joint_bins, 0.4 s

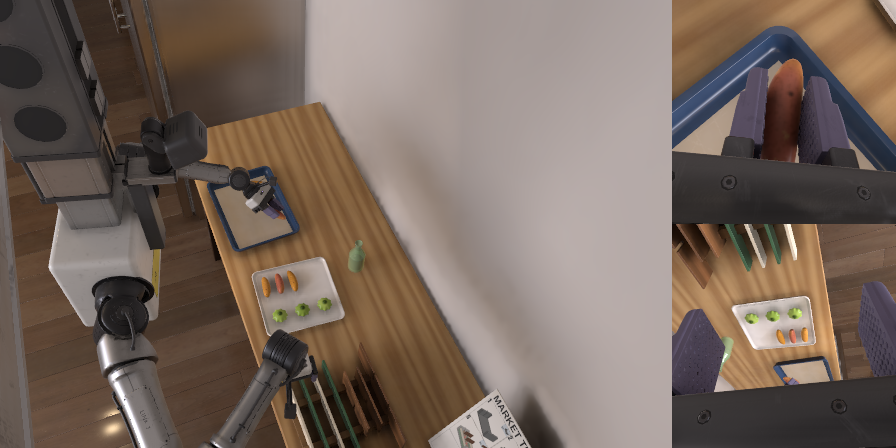R joints 68 74 -57 127 93 -98 133, 395 -347 1278, 5 7 -100, -99 -14 -6, 94. L joints -19 45 -2 100 81 -31 131, 413 400 946, 68 -43 -59, -53 -85 0, 24. Torso joints 548. Base. Camera 361 -870 2579, 12 59 -80, 99 -14 5

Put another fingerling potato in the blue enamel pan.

128 128 128 128 128 128 128 255 97 124 167 124 110 149 164 0 128 128 128 128
